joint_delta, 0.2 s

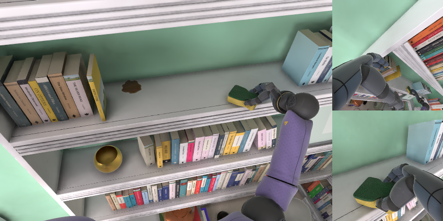R joints 33 68 18 62 -110 74 -150, 458 -708 1536, 53 47 -71, 66 -75 -1, 38, tips 18 7 106, 26 60 106, 7 60 106. L joints 84 34 -17 119 -94 87 -52, 356 115 1817, -2 -100 -9, -94 -1 33, 83, tips 17 11 104, 26 -92 107, 7 -92 107. Torso joints 738. Camera -11 -301 2058, 67 -15 -73, -24 -97 -1

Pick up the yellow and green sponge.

R504501494509498502511485t500509500i500493498m500497499
